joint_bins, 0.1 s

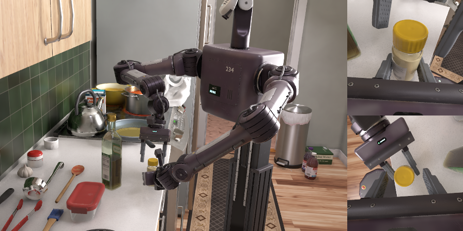R joints 73 48 -84 128 -73 -26 123, 402 -81 119, 28 24 -93, 65 -76 0, 67. L joints 78 24 -125 85 -1 39 55, 399 -87 45, -33 -84 -43, -93 37 0, 42. Torso joints 850. Camera 1264 963 718, -65 -70 -30, -75 66 5

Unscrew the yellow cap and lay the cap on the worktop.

128 128 128 128 128 128 128 155 128 128 128 128 128 128 128 76 128
